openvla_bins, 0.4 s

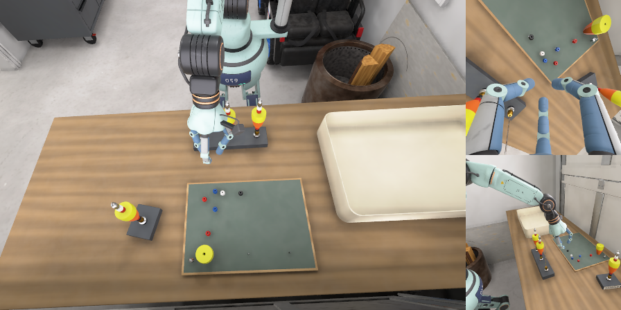R -61 -6 613, -1 74 67, -91 26 -31, 33, tips 0 -25 146, 21 12 146, -22 13 147. Base. Camera 689, -4 -46 -89

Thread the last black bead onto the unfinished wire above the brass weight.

173 177 148 127 122 113 61 128 128 128 128 128 128 128 128 128 128 128 128
